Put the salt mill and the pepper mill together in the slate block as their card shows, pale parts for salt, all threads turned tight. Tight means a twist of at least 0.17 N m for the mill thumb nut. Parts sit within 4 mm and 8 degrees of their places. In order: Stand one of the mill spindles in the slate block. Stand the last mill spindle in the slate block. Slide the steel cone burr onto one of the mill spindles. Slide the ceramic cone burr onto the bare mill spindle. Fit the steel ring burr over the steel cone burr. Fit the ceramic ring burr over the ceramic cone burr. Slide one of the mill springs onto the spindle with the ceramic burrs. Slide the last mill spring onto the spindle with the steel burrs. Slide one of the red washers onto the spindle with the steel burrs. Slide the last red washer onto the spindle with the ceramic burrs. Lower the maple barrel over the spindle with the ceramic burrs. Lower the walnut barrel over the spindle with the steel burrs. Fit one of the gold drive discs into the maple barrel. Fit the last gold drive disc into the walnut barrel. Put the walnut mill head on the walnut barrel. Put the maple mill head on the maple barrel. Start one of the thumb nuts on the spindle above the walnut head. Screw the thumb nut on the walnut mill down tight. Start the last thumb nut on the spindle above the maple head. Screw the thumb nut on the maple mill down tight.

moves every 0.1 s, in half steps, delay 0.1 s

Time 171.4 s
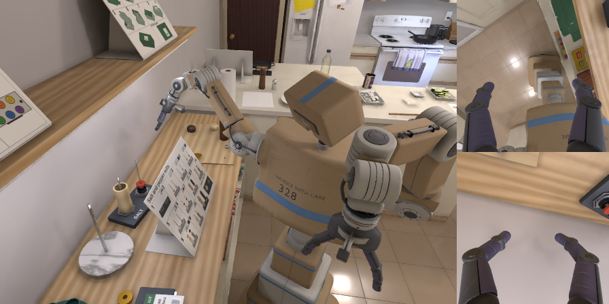C534 R411661560447585498503500400074t500455646i500545647e478588516 L557627337500600500417500555126t500575646i500426647e608567374

R575498554500558500500e498474467
R577496549501558498500
R581496546501560498500
R582496542501558498500
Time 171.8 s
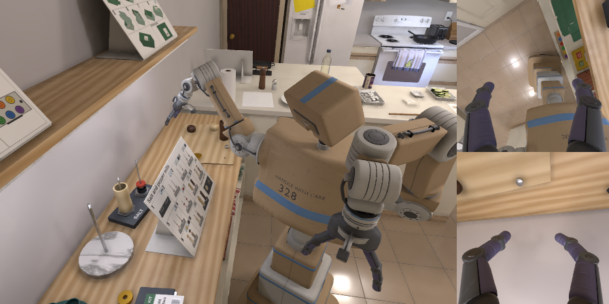C534 R426661572451585520463500407074t500455646i500545647e478582509 L557627337500600500417500555126t500575646i500426647e608567374

R583498540500558500500
R586498543500558500500
R587498546501558498500e493496486
R585498545501558498500e489502491
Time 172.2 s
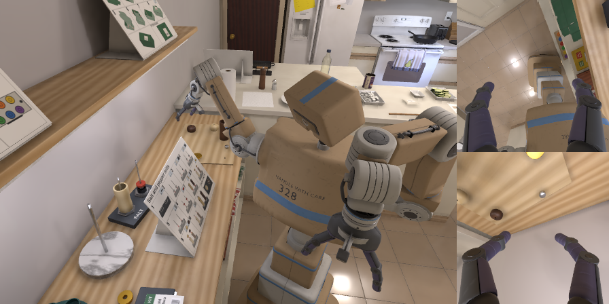C534 R443661581462584538429499430074t500455646i500545647e479578504 L557627337500600500417500555126t500575646i500426647e608567374

R587498546501558498500e493504497
R593498548500558500500e500506506
R596500552500558500500e500510515
R597506552500558500500e501514524
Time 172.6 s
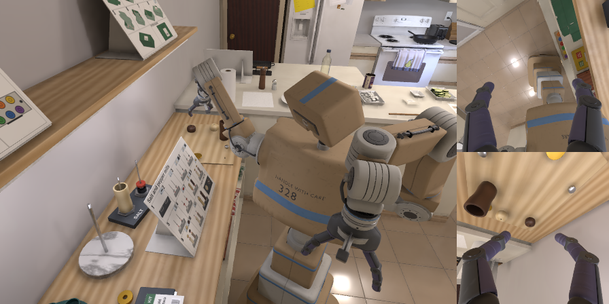C534 R461661591480585550407500464074t500455646i500545647e479578504 L557627337500600500417500555126t500575646i500426647e608567375

R595518554501556498500
R592534550501552498500e514524546
R577560544501550498500e515532554
R558584532500546500500e511544558
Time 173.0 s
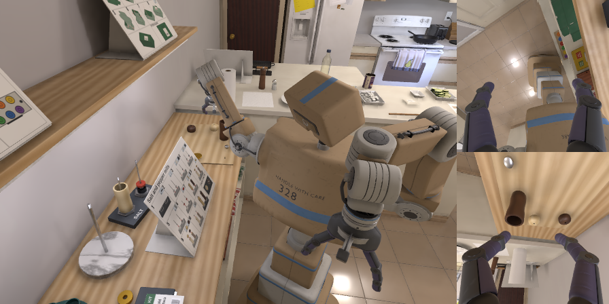C534 R480666601501585553400500502074t500455646i500545647e481582511 L557627337500600500417500555126t500575646i500426647e608567374

R531600519500540500500e495556554
R514606508501536498500e483564547
R502590501501524498500e489556539
R499570497501512498500e494544530
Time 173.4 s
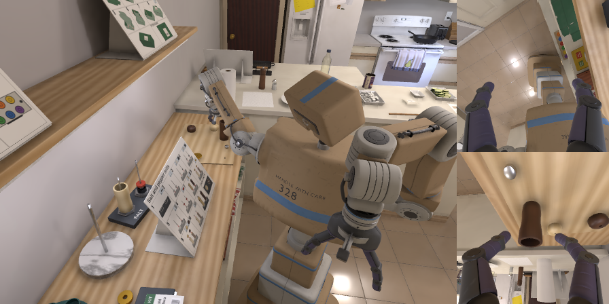C534 R487687605515585550404500529074t500455646i500545647e482592522 L557627338500600500417500555126t500575646i500426647e608567374

R501536498
R501512498
R500498500502500501500
R500498500
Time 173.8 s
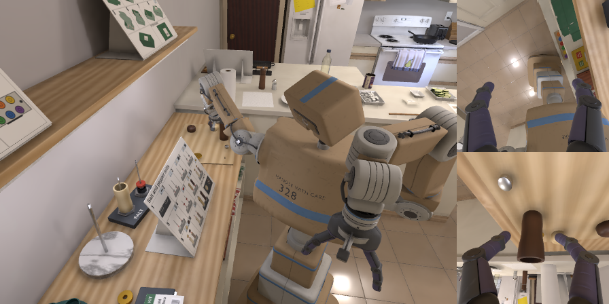C534 R486693605517585550405500532074t500455646i500545647e481597526 L557627337500600500417500555126t500575646i500426647e608567374

hold
R504500502i500499500
R509506510t500505500i500493500e512512513
R513514522t500501500i500499500e530520527
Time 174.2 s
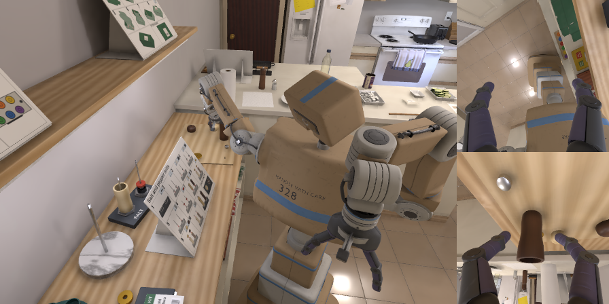C534 R486694605517585550405500532073t500455646i500545647e481597526 L557627337500600500417500555126t500575646i500426647e608567374

R514522534t500506499i500491499e546530540
R517526539t500499500i500501500e551538544
R517526539i500502500e549546544
R515524536e538548535
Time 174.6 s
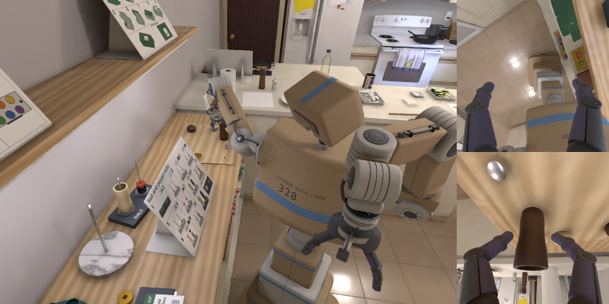C534 R489699612517585550405500532065t500458646i500540646e489603533 L557627337500600500417500555126t500575646i500426647e608567374

R512516529e525540523
R510510519e516528515
R507504509
hold
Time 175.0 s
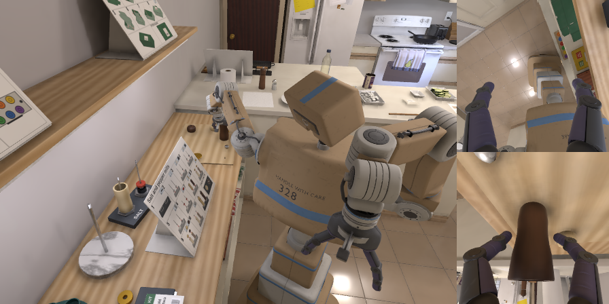C534 R491703617517585550405500532069t500457646i500543647e496610538 L557627338500600500417500555126t500575646i500426647e608567375

R502498501500500500500
R501496498
hold
hold
hold
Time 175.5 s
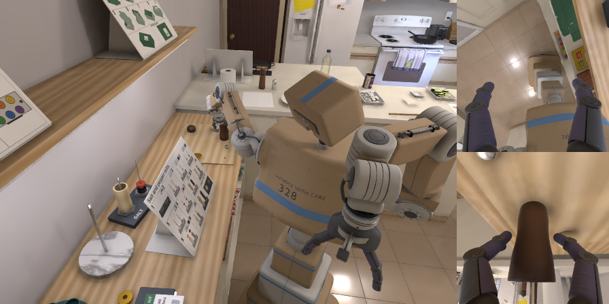C534 R491703618517585550405500532069t500457646i500543647e496611539 L557627338500600500417500555126t500575646i500426647e608567374

hold
R500498500
R499498497
R499498497
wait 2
Rt500505500i500495500
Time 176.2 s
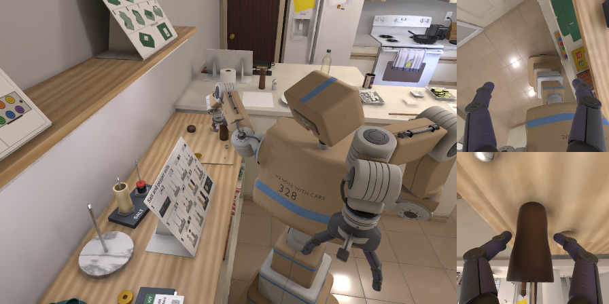C534 R491703618517585550405500532069t500457646i500543647e496611539 L557627337500600500417500555126t500575646i500426647e608567374

hold
R502496501t500505500i500495500
Rt500505500i500495500
Rt500505500i500495500
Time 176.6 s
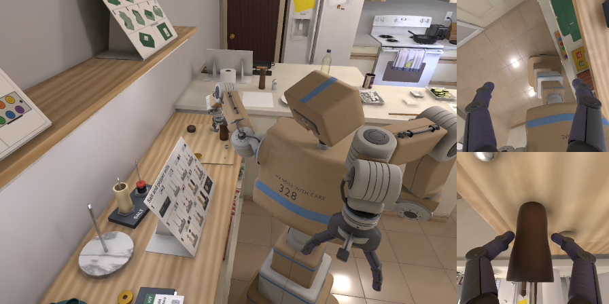C534 R491703618517585550405500532060t500462646i500538647e496611539 L557627337500600500417500555126t500575646i500426647e608567374

Rt500505500i500495500
R501496498t500505500i500495500
Rt500501500i500495500
Rt500507498i500489498
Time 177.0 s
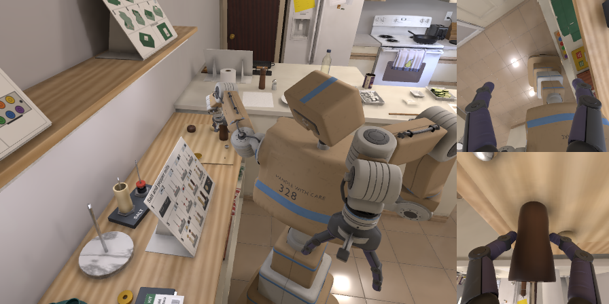C534 R490703618517585550405500532051t500466646i500534647e496611539 L557627338500600500417500555126t500575646i500426647e608567374

Rt500516496i500477494
Rt500524493i500467489
hold
Rt500524493i500466488
hold
